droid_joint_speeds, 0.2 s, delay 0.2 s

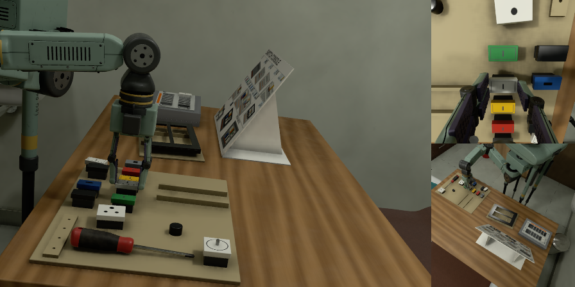R joints 95 102 -77 120 -73 95 -80, 563 -221 60, 0 -1 -100, -96 -29 0, 44. Torso joints 584. Base. Camera 939 -1144 454, -21 93 -29, 95 26 14

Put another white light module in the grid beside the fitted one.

[-0.13, 0.25, 0.37, 0.16, 0.43, 0.10, 0.43, 0.72, 0.000, 0.000, 0.000, 0.00]
